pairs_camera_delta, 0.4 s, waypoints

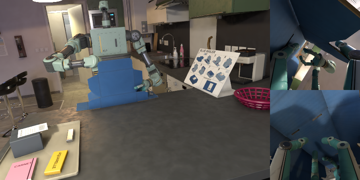R -185 36 1269, 28 89 35, 71 -44 55, 43, tips 0 -30 147, 25 15 146, -25 15 146. L -29 3 1263, -77 32 -55, 50 -23 -83, 114, tips 0 69 146, 48 -30 150, -60 -35 147. Base. Camera 451, -9 -95 -30

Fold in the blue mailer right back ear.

R: position x=-79 y=-19 z=-22 rotation rx=+9.5 ry=+8.9 rz=-25.2 grip=+1 thumb thumb_x=+0 thumb_y=+0 thumb_z=+0 index index_x=+0 index_y=+0 index_z=+0 middle middle_x=-1 middle_y=+0 middle_z=+0 | L: position x=-2 y=+12 z=+6 rotation rx=-1.6 ry=-0.3 rz=-0.3 grip=+27 thumb thumb_x=+0 thumb_y=+0 thumb_z=+1 index index_x=+38 index_y=-17 index_z=-15 middle middle_x=+0 middle_y=+0 middle_z=+0 | base forward=+0 left=+0 turn_left=+0.0
